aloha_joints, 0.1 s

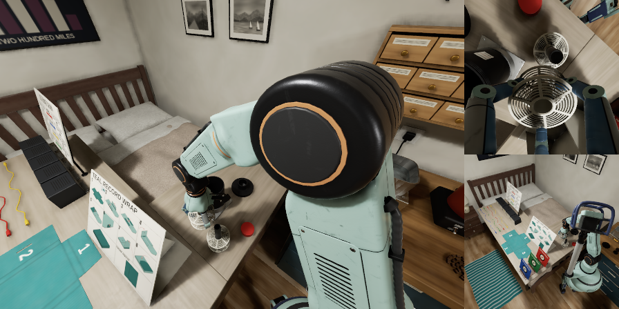R joints -24 16 115 -5 43 -98, 376 174 154, -1 0 -100, -58 81 0, 53, tips 0 -37 145, 29 16 145, -29 16 145. Torso joints 280. Base. Camera 51 181 719, 70 -26 -66, -35 -94 0
[-0.425, 0.275, 2.015, -0.082, 0.742, -1.707, 0.37, 0.000, -0.037, 0.145, 0.029, 0.016, 0.145, -0.029, 0.016, 0.145, 0.280, 0.000, 0.000, 0.000]

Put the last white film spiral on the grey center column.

[-0.402, 0.237, 2.077, -0.070, 0.735, -1.738, 0.27, 0.000, -0.027, 0.143, 0.015, 0.010, 0.142, -0.016, 0.010, 0.142, 0.280, 0.000, 0.000, 0.000]
